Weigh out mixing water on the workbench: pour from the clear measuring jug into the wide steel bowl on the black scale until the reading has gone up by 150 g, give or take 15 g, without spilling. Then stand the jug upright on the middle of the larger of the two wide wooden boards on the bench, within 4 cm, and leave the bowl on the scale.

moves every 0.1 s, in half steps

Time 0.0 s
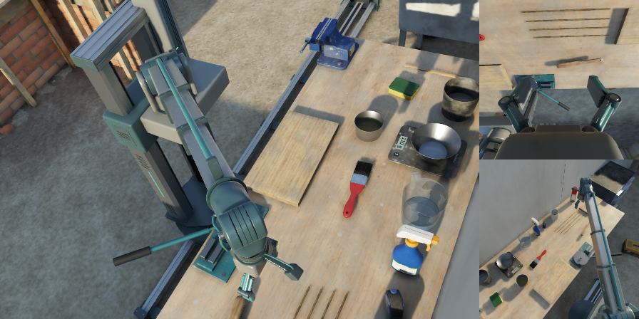C551 R474727347500600500452500412096e464678369

R500500500500500500460
R506504506499500498460
R513508516498498497460
R528518535498496492460
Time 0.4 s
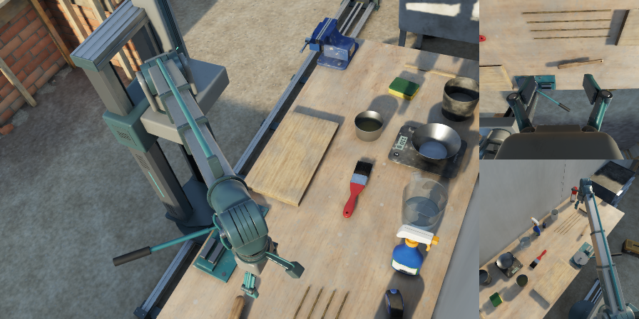C551 R475728349501600499452500412077e465679370

R545530553497492486460
R560540572495490482460
R569546583493490479500
R574548589493488479500
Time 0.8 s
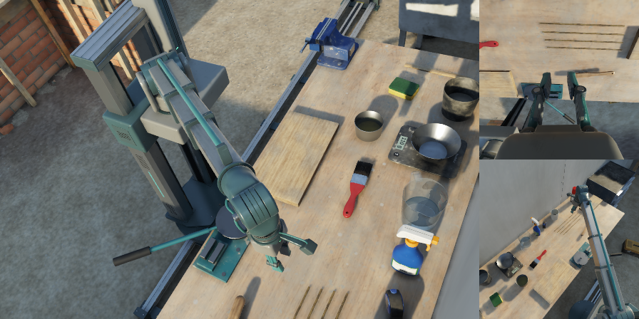C551 R486735361512599496458502409030e468685383

R575550591494488476500
R575550591494488476500
R575550591494488476500
R575548591494488476500
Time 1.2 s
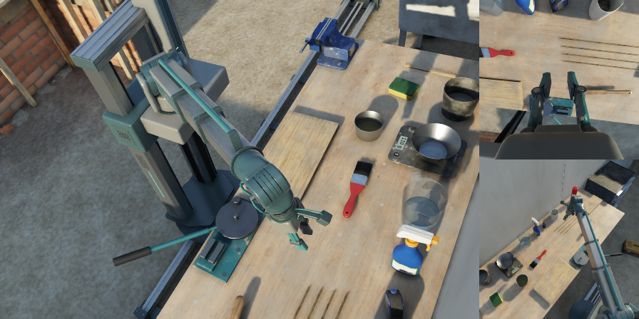C551 R499744378527596494465504406030e472695400

R575548591495488478500
R575550591495488478500
R575550591494488476500
R575550591494488476500
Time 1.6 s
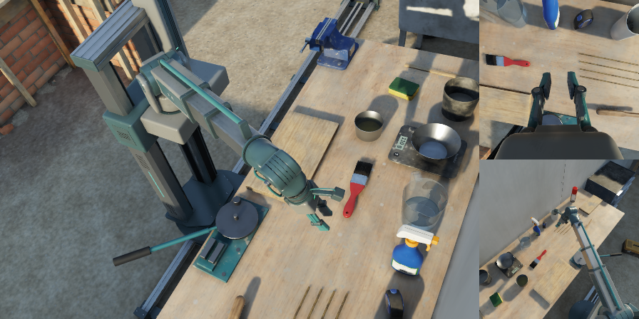C551 R513753394540591493473504404030e476706416

R575548591494488476500
R575548591494488476500
R575548591494490476500
R574550592494490476500
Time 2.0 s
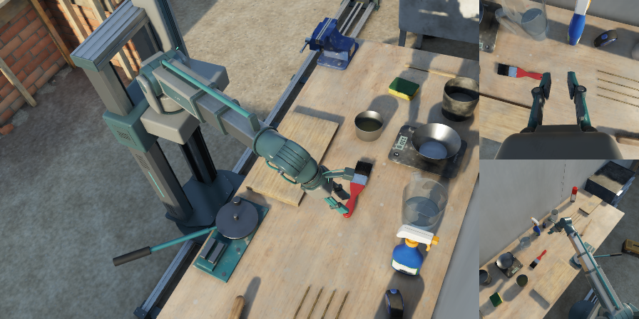C551 R527762411554584492480504402030e480717432

R574548592493488479500
R574548592493488479500
R575548591494488476500
R575550591494488476500
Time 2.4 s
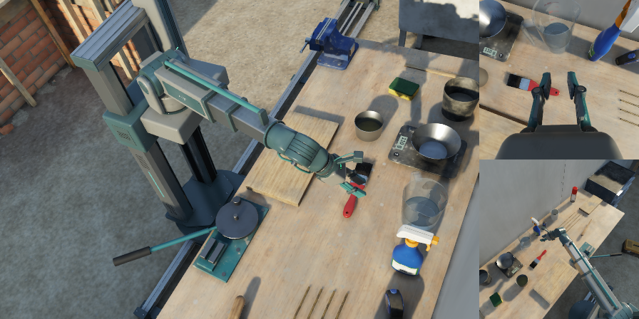C551 R540771427565576493488502401030e485729447

R575548591494488476500
R575548586494488476500
R578552578495488478500
R579552559493488479500
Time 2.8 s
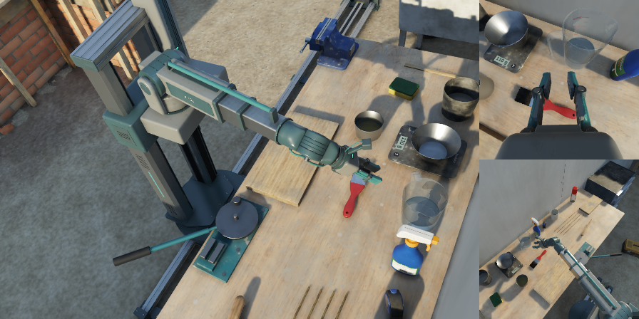C551 R554780442576565496495499400030e491742460

R578552542494490481500
R565544523496492484500
R549534510498494488500
R531520503
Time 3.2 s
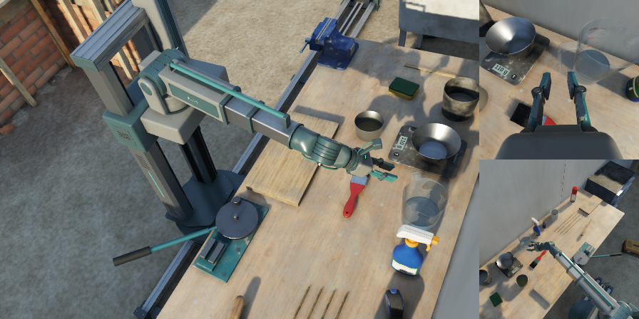C551 R565787446582558498500496400030e498752463

hold
hold
hold
R502500499
R510506497500498500500
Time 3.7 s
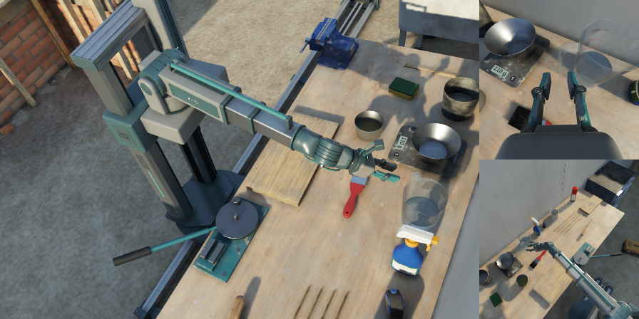C551 R567788446582557498500496400030e500754463

R522514495500496500500
R538524495500494500500
R547530494500494500500
R551534497
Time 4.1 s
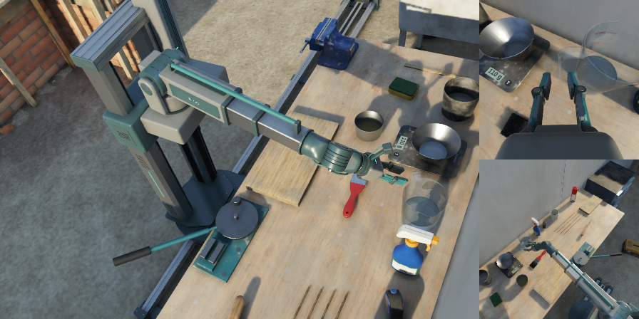C551 R573792445582557501503496400030e506757460

R550534500
R548534501
R547532502
R541528500
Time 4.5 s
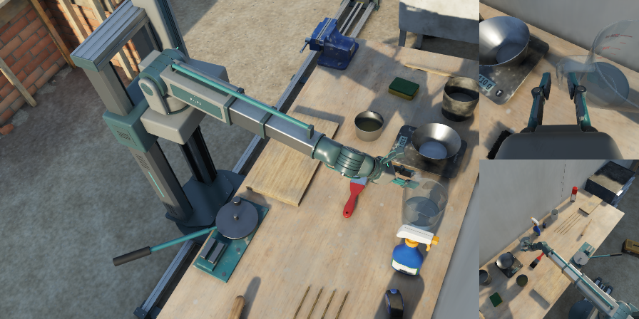C551 R582798446582557501504496400030e514762459

R532524500
R521514500
hold
hold
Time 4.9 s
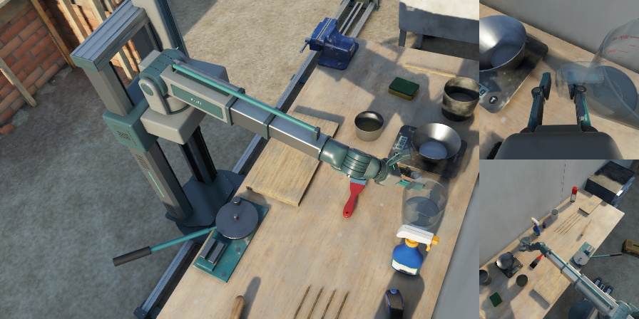C551 R585801446582557501504496400030e518765459

hold
R500500500500498500470
hold
hold
hold
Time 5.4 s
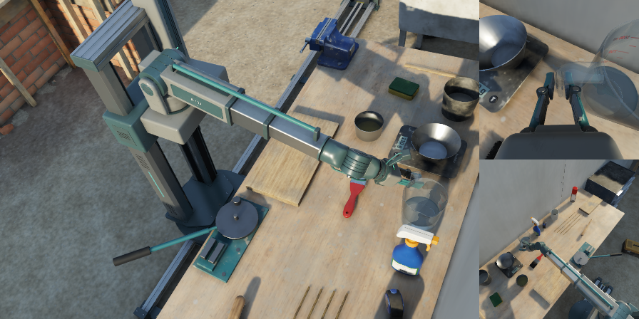C551 R585801446582557502504496400011e518765459

hold
hold
hold
hold
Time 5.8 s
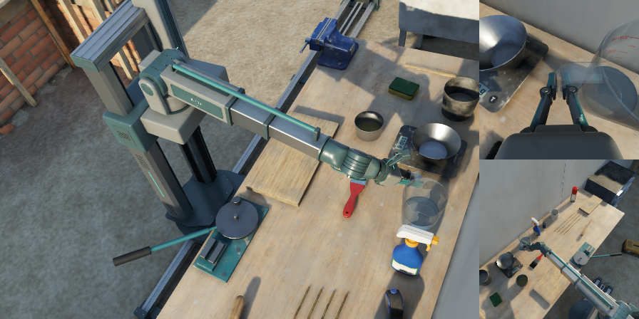C551 R585801445582557502504496400008e518765459

hold
hold
R495490507
R492478518500498500500
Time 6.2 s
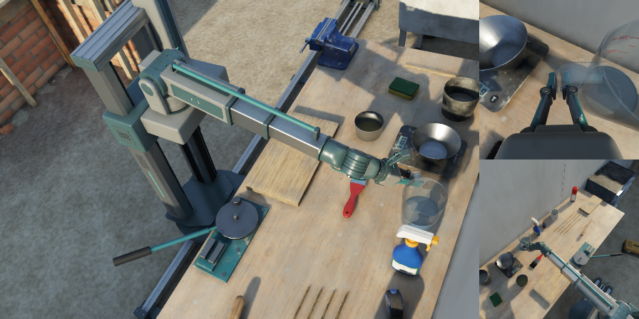C551 R585800446582557502505497400008e518765459

R484458536500494500500
R476442552500490500500
R467440577504482503500
R460446597507474505500
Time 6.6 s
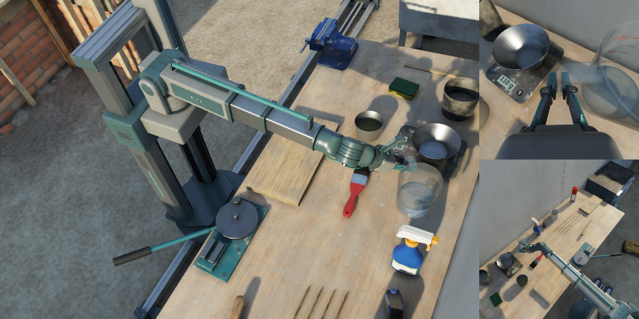C551 R581791457581558511512501401008e515758464

R456452611512468505500
R455458616515466506500
R455458616517464506500
R456460618517464506500
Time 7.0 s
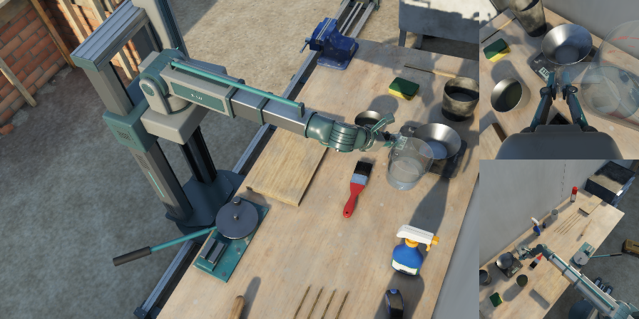C551 R573784477574559533532513406008e510750471

R456458618517464506500
R459458616517464506500
R469458609519466510500
R484460598523468512500
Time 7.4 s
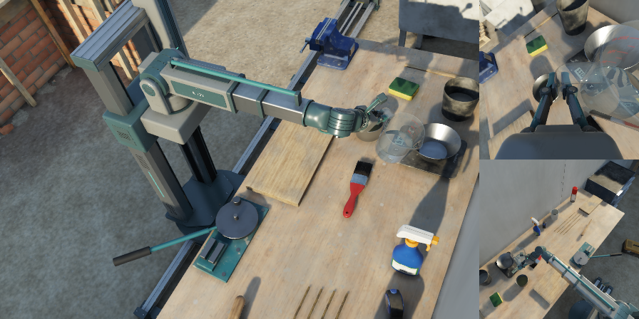C551 R566777498561557555550527418008e509745478

R499460581525472516500
R511462569529474519500
R522464556529478520500
R531466547529480523500
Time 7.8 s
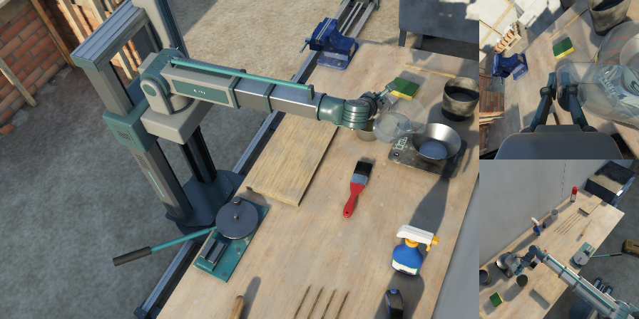C551 R568771510544552574557548433008e519742480

R535468538528484521500
R535472531525486520500
R528478521519490514500
R518484513513492511500
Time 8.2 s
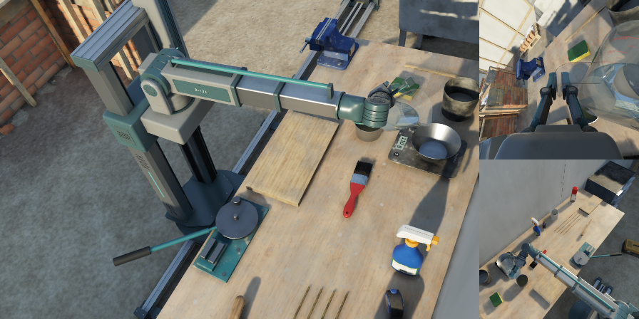C551 R574766515531544584554564446008e533742479

R510490506
hold
hold
hold
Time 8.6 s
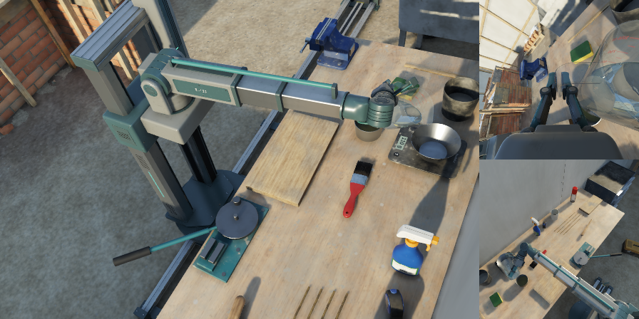C551 R575766516529543585554566448008e536742478

hold
hold
hold
hold
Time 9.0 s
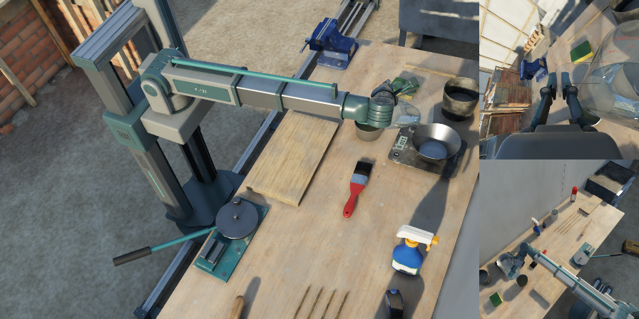C551 R575766516529543585554566448008e536742478

hold
hold
hold
hold
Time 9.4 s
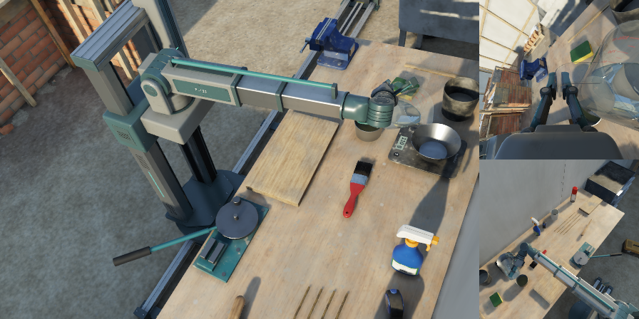C551 R575766516529543585554566448008e536742478

hold
hold
hold
hold
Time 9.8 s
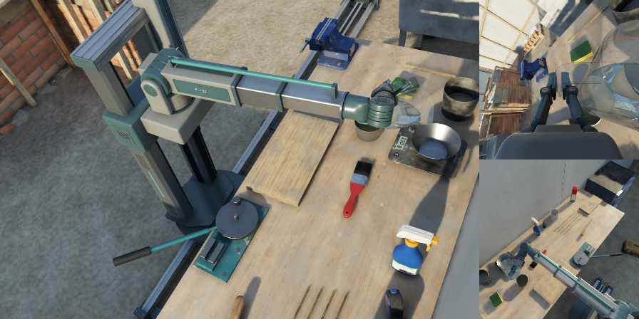C551 R575766516529543585554566448008e536742478

hold
R503492496504500503500
R505486493509500509500
R509482491511500512500
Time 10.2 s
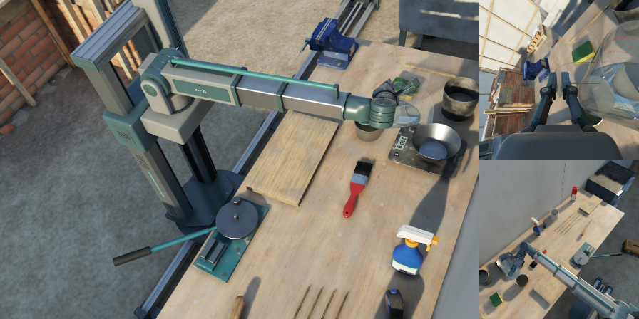C551 R576765515527541587551570451008e537742477

R510484490511500512500
R509484491510500510500
R509486491510500510500
R509488491509500509500
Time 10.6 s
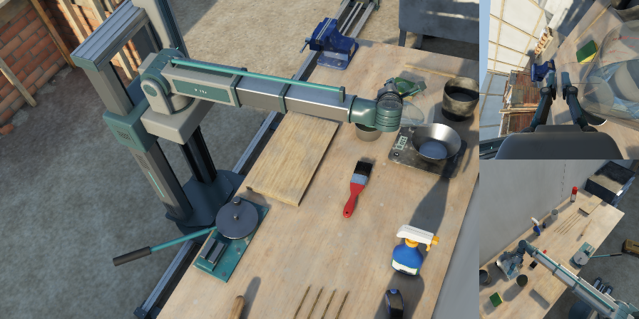C551 R578762514524537590546577456008e541742474

R507488492508500507500
R507490492508500507500
R505490493506502506500
R504492495505500504500
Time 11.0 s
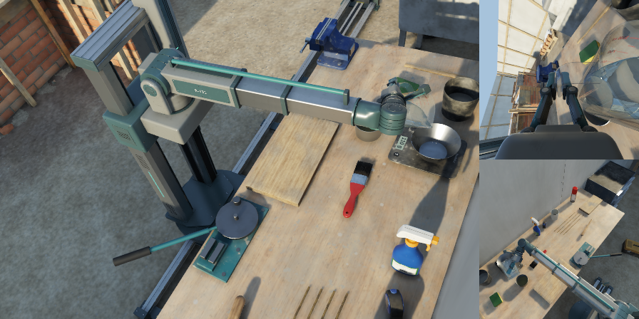C551 R579761512523533592542582460008e543743472

R503494496502500503500
R503496496502500503500
R501496497
R501496497
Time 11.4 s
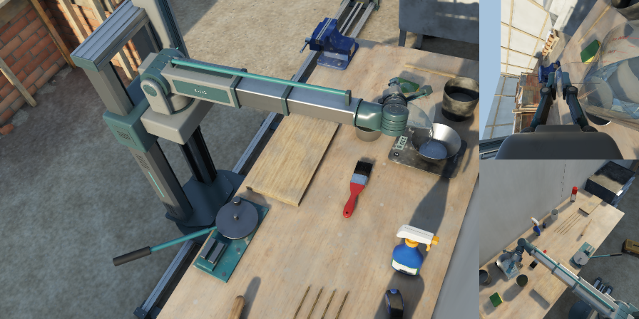C551 R579761512522532592540583461008e544743471

R501496497500500500500
R502496499501500502500
R502496499
hold
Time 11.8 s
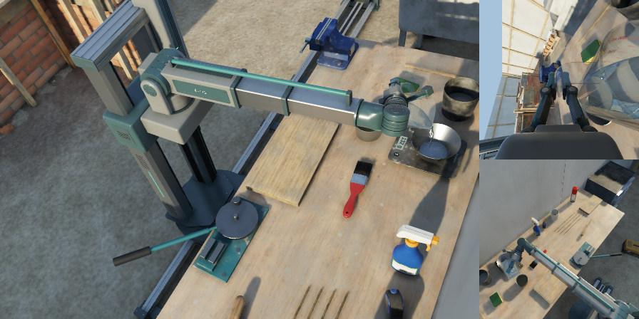C551 R580760512522532592539584462008e545743470

R499496498502500499500
R499496498
R501496497501500502500
hold
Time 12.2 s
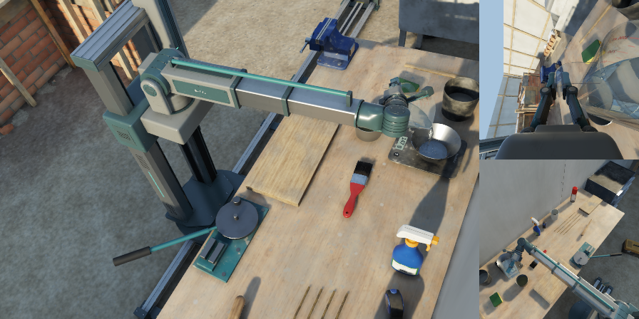C551 R580760511522531593538585463008e545743470

R500496500500500500500
hold
hold
hold
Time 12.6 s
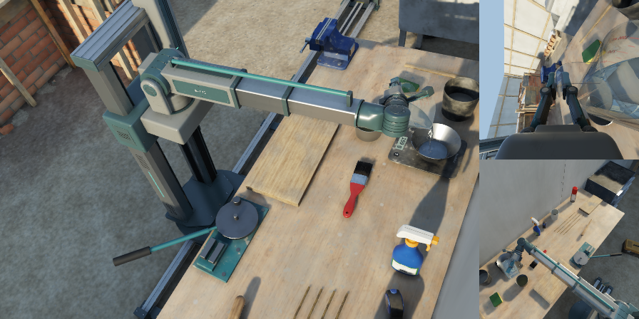C551 R580760511522530593538585463008e545743470

hold
R501496497500500500500
hold
R503494496501500502500
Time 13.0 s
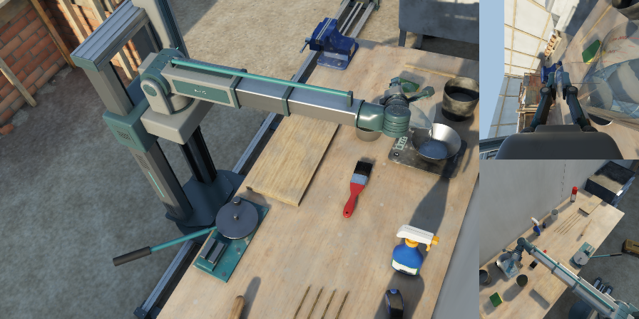C551 R580760511522530593538585464008e545743470

R501494497501500502500
R501494497502500503500
R501494497
R503494498503500501500
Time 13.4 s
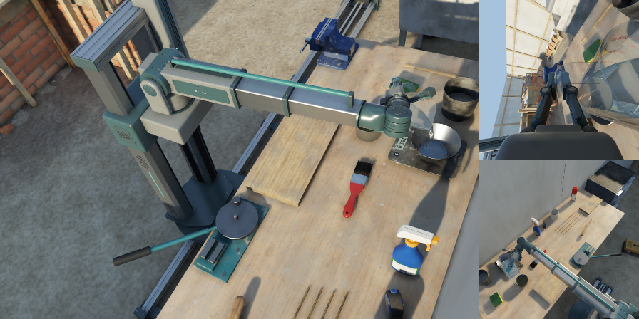C551 R580759511521529593536586465008e546743469

R503494498503500501500
hold
hold
hold
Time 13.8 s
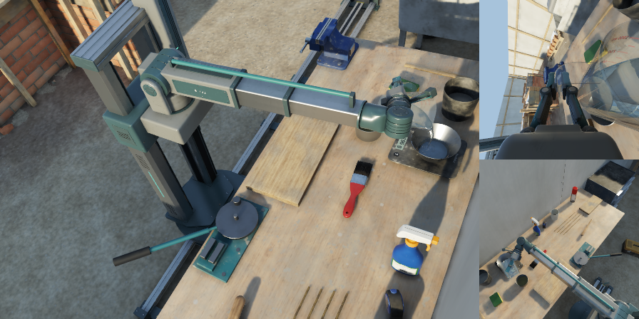C551 R581759510521528594535587466008e547743469

hold
hold
R499498498500500500500
hold
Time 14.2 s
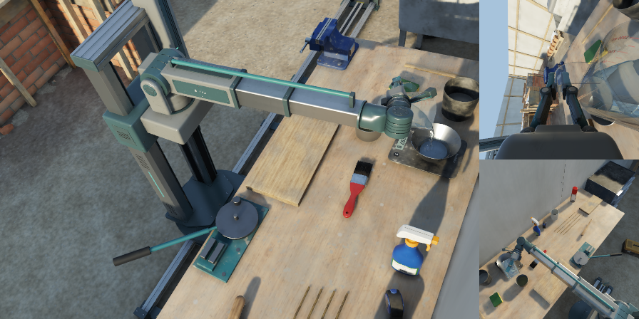C551 R581759510521528594535587466008e547743468

R501496497
R502496499501500502500
hold
R500496500
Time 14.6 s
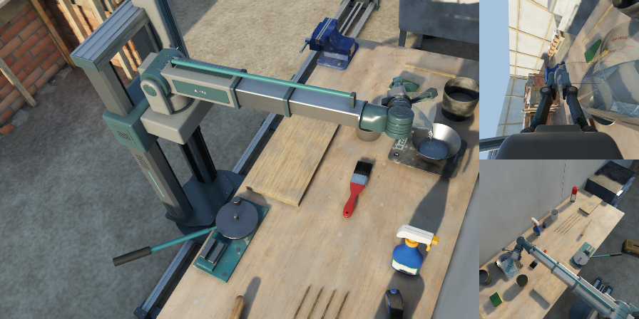C551 R581758510520528594534588467008e547743468

R499496498500500500500
R501496497
R501496497501500502500
R502496499
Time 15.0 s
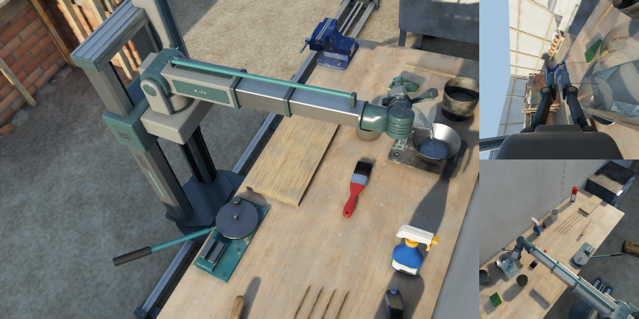C551 R581758510520527594534588467008e547743468

R502496499
R502496499502500499500
hold
R501496497501500502500
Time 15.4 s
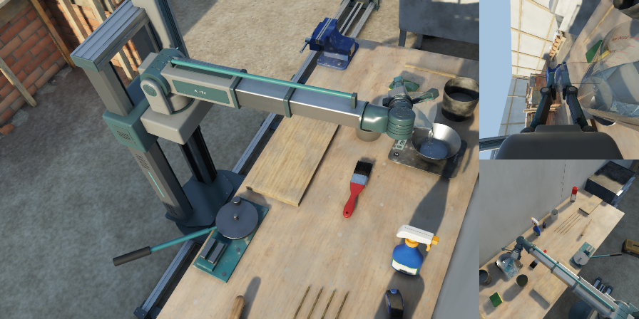C551 R582758510520526594534589468008e548743467

hold
hold
R495502503497500495500
R490508508492500490500
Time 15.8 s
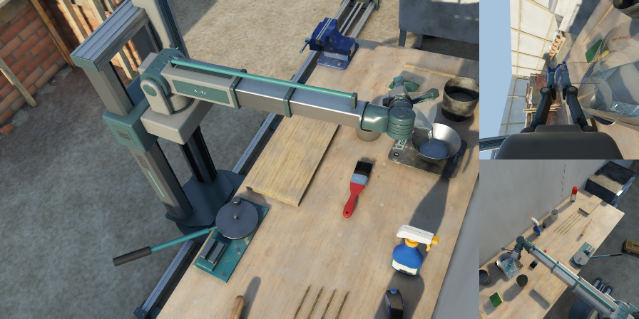C551 R581758510520527594534588468008e548743467

R484516516485500485500
R479520521480500481500
R476524522476500477500
R476526522474500473500
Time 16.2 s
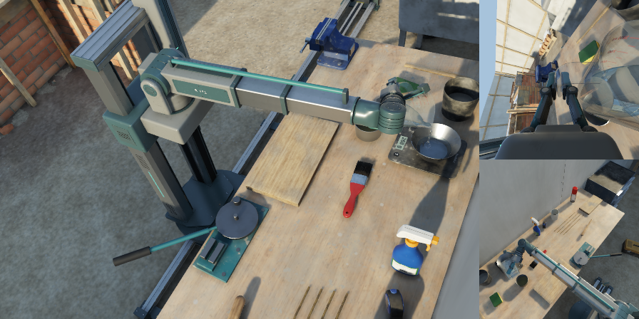C551 R578762513524535590544579457008e543742472

R477526520473500472500
R480526518474500473500
R486518512481500483500
R492508507491500491500
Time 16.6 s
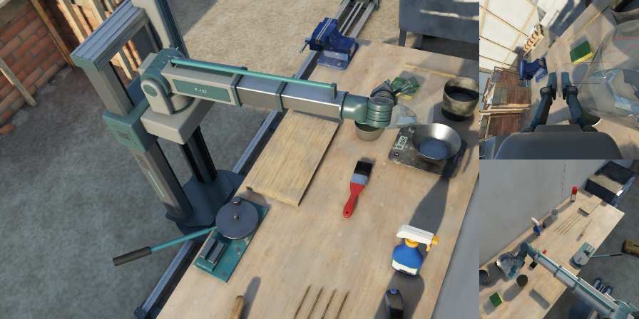C551 R575766516530544585554565447008e535742478

hold
hold
hold
R500498500499500498500
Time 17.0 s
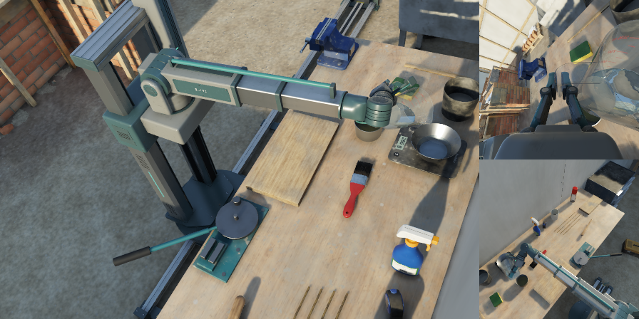C551 R575766516530544585555565447008e535742479

hold
hold
hold
hold
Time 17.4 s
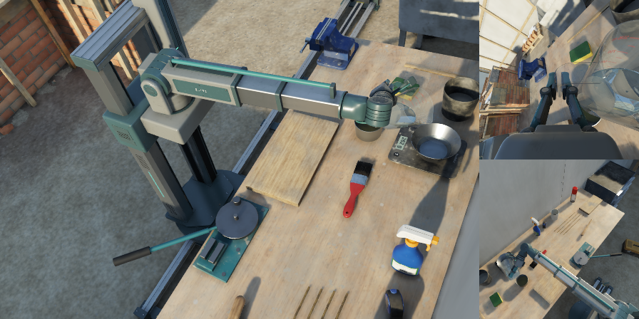C551 R575766516530544585555565447008e535742479

R498500501495502496500
R495502503492504493500
R489506509483510486500
R483512514476514481500
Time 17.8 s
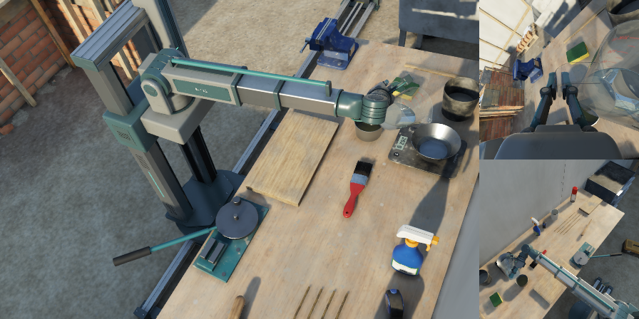C551 R574767517536547581556559441008e532741481

R477514517471518477500
R476516518469520476500
R475516516469522476500
R474516515468524479500
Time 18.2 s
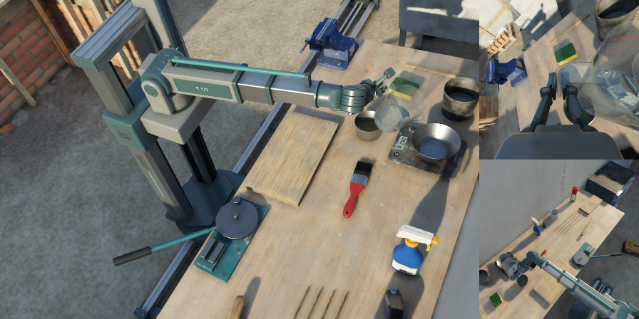C551 R570771520552555565554538425008e519740492

R473514513469528481500
R473512508471532481500
R472512507473534485500
R472510504477536488500
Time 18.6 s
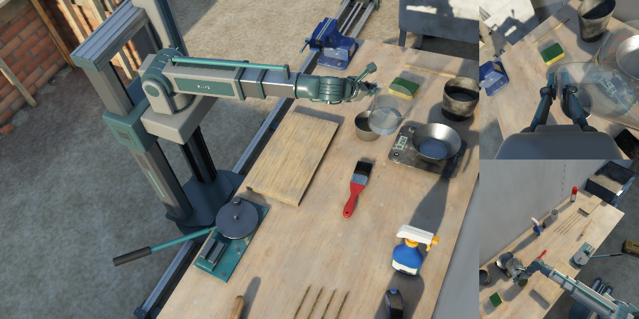C551 R565773522569558544541519411008e504741504

R472510499479540491500
R471508498483542494500
R471506493484544495500
R473504492487544498500
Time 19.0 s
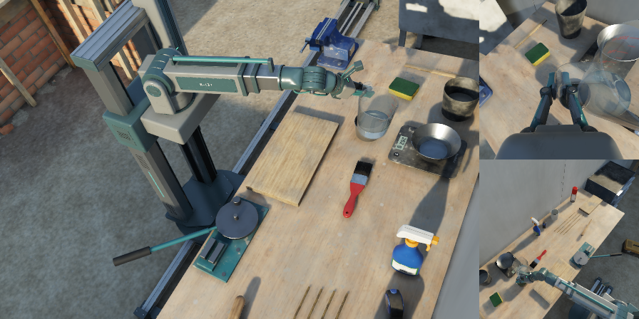C551 R560775521579559518516509402008e492742517

R474504489490544499500
R474504489491544500500
R471504489491544500500
R471502489491544500500
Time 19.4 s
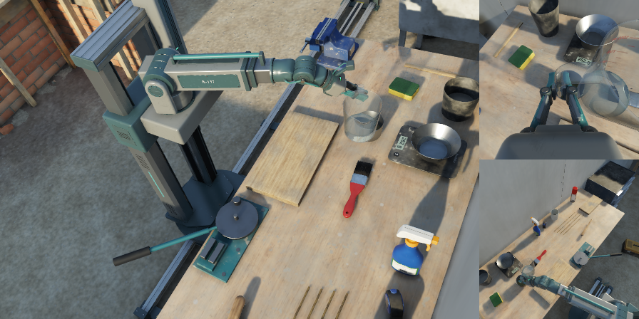C551 R555776519580560493488504401008e486743527

R471502489491544500500
R472504486491544500500
R470504482491544500500
R467504482491544500500
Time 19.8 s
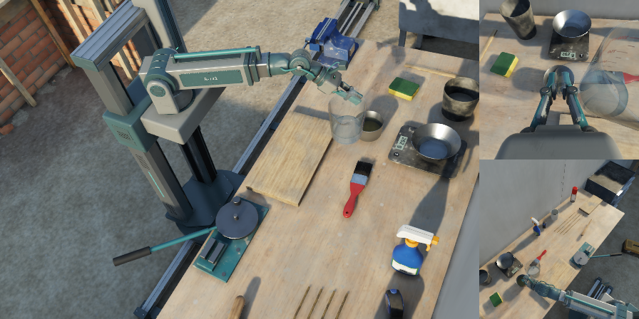C551 R550777517575559469462500408008e483744536

R465504478493546499500
R464504476494546501500
R462504473494546501500
R460502474494546501500
